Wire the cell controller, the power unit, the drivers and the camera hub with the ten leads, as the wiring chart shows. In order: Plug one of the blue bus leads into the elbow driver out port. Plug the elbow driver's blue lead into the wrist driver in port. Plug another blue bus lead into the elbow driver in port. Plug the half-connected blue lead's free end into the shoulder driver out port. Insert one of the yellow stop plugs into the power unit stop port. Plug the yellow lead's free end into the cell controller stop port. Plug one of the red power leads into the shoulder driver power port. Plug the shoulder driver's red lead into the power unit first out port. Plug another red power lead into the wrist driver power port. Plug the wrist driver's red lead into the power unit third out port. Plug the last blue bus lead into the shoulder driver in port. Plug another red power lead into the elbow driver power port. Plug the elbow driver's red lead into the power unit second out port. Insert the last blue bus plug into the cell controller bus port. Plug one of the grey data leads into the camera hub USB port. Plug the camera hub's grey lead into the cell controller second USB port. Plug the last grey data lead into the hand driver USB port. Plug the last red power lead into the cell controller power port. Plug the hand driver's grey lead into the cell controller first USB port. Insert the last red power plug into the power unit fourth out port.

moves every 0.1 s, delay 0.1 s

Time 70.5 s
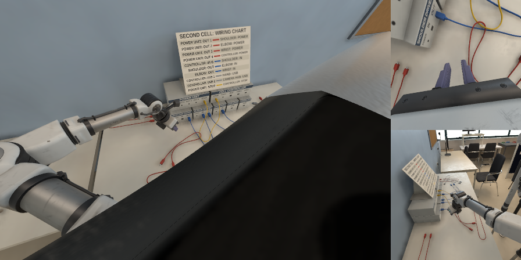C551 R464636358522594527576500435026e401563273 E463551

R438511488499519500500e490520466
R446510504500519501500e496520489
R456507523500519501500e502517515
R467504543500520501500e509515541
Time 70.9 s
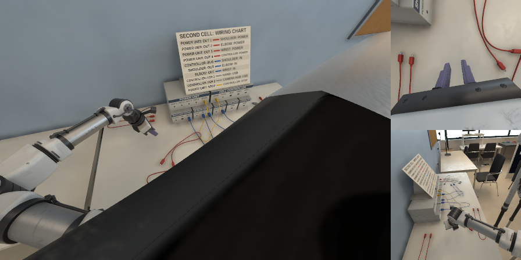C551 R440640357529594520556500417026e397571260 E463551

R475502557500520501500e517513559
R480501564500519501500e525510568
R483502564500517501500e533509569
R486505554500514501500
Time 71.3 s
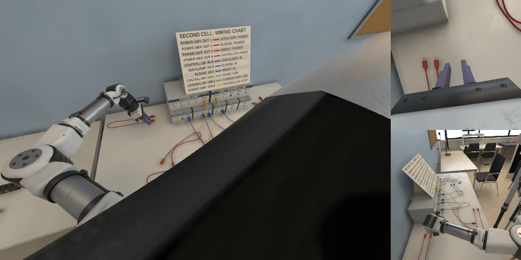C551 R429641379533594510532499405026e403577280 E463551

R490510540501511501500
R494513524501507501500
R498512512
R500509505
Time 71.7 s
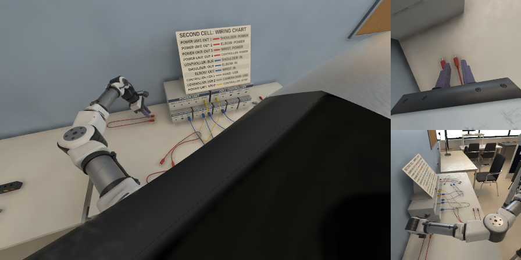C551 R424645394535594506518499402026e417582302 E463551

R500505502
R500501501500500501500
hold
hold
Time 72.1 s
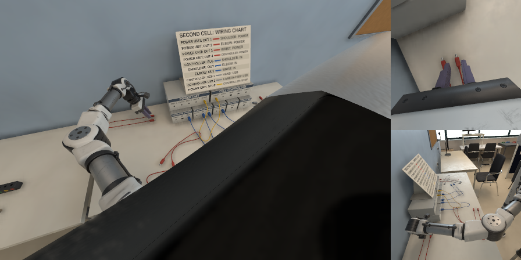C551 R424646394534594506518500402026e417582302 E463551

R500500500
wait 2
R501506499500499500500
R502512498
R502518498500498500500e499506498
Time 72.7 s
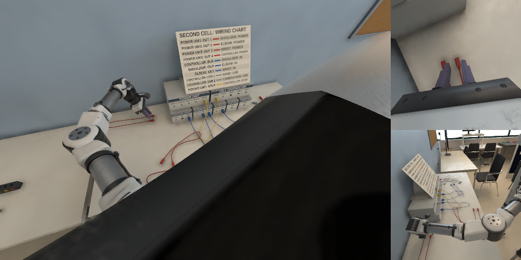C551 R425648394533594506519500402026e417583302 E463551

R502520499
R501518499
R501516499
R500510500
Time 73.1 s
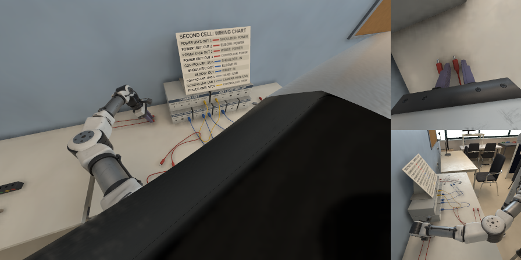C551 R425656394533594507520500402026e417587302 E463551

R500505500
hold
hold
R500500500500499500474
hold
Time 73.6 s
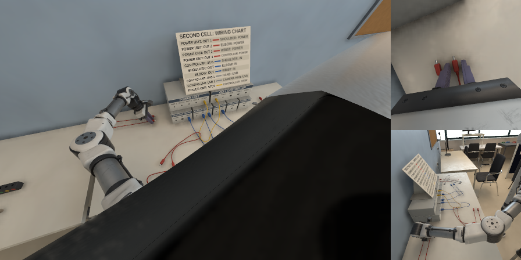C551 R425658394533594507520500402026e417589302 E463551

hold
hold
hold
hold
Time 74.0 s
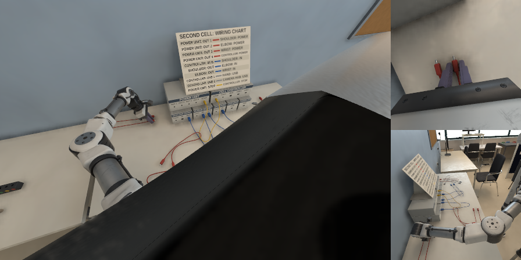C551 R425658394533594507521500402012e417589301 E463551

hold
hold
R499495500
R499489500500498500500
R498475500500492500500
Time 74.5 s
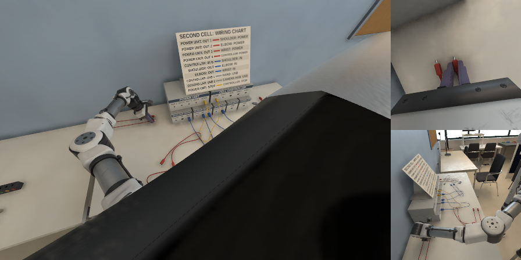C551 R425657394533594507521500402012e417588301 E463551

R498463499500484500500e486477486
R500454498501474500500e480470476
R506454495501466499500e479468471
R519466488500461499500e480467466
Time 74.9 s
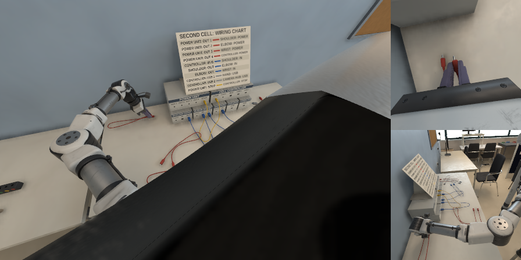C551 R425644393530594515542501409012e412580295 E463551

R533482481500459499500e484466468
R543497476501461499500e491462475
R546506474501464499500e499461486
R547510473500465498500e506464497
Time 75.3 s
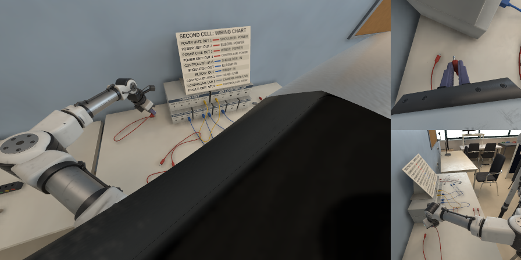C551 R437635386518594530584502445012e405565283 E463551

R548510474500466498500e510470505
R547511474500467499500e509491512
R546512476500467499500e508509519
R544514481500467499500
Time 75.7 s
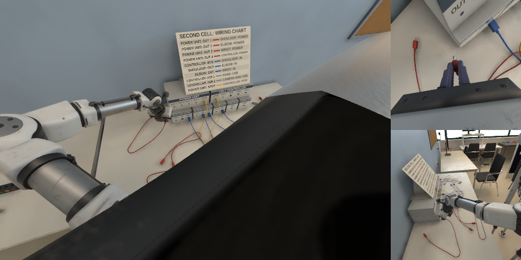C551 R456639375503593536600501491012e408554284 E463551

R531515494500474500500
R516517508500483500500
R503516519
R496514523500497499500
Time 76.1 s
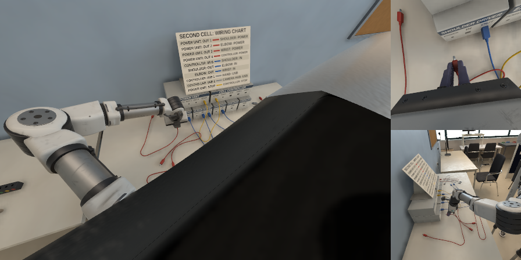C551 R469645372490593535596501527012e413559295 E463551

R494510520
R496506513500500500500
R498503507e504500505
hold
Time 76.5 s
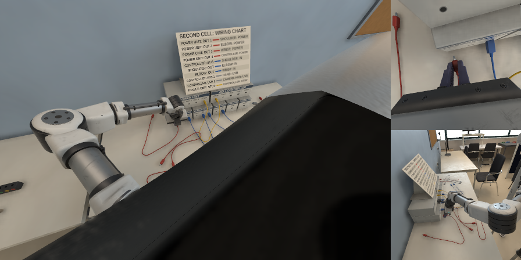C551 R468650380490593534596500529012e415564299 E463551

R499500501
hold
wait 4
R500502502500499500500
R500503504
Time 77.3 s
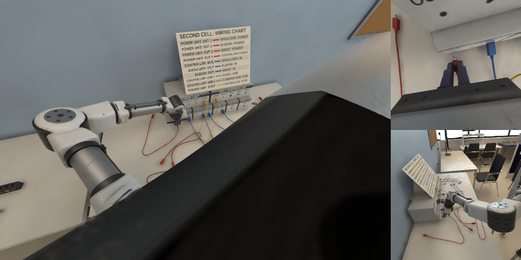C551 R467650381490593534596500529012e416564300 E463551

R500504505
R499503505
R499502505
R499500505
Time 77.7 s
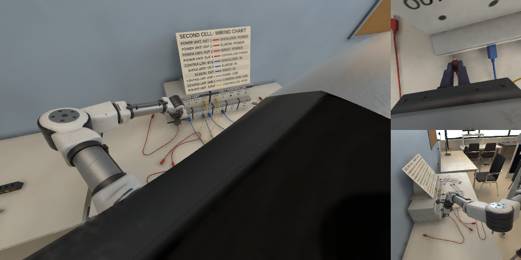C551 R467652383489593534595500530012e417565301 E463551

R499500505
R498500506
R498500507
R497500508
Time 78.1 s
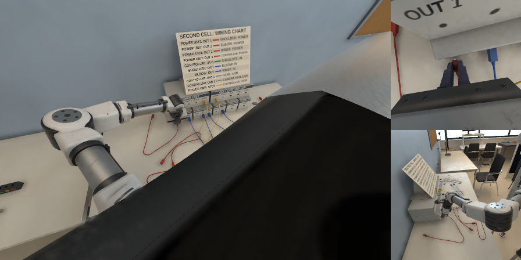C551 R467652384490594533595500530012e417566302 E463551

R497500509
R496500510
R496500512
R497500510
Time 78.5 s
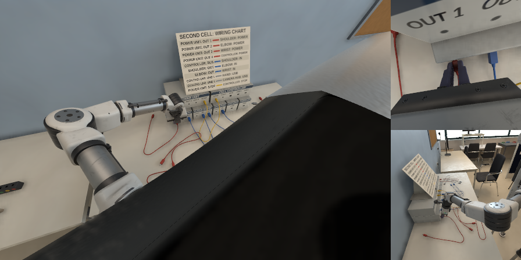C551 R466652386490594533595500530012e418566303 E463551

R497500509
hold
R500501501501500500500
hold
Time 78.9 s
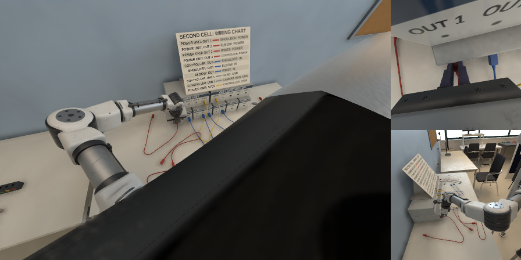C551 R466652386490594532595500530012e418567303 E463551

hold
hold
hold
hold
R500500501502500501500
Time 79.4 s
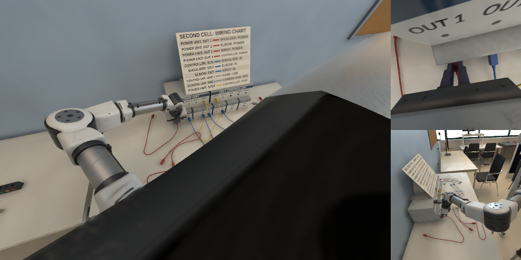C551 R466652386490594533595500530012e418567303 E463551

R500500499
hold
hold
R500500499500500500511
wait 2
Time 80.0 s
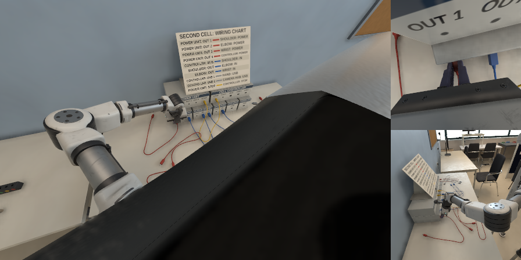C551 R466652386489593534595500530012e417566302 E463551

hold
hold
hold
R500499500
R501497497
